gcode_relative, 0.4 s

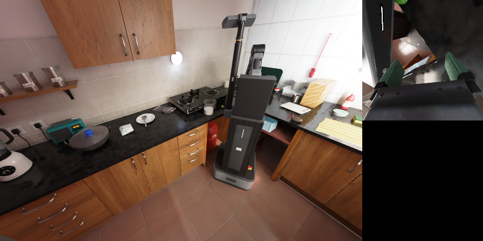R 303 76 967, -34 7 -94, 83 49 -27, 94. Base. Camera -1222 59 1583, 73 40 -55, 44 -90 -7

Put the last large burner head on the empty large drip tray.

G91 G1 X-16.9 Y-108.1 Z-12.9 A-7.0 B-3.1 C-15.6 S94.0
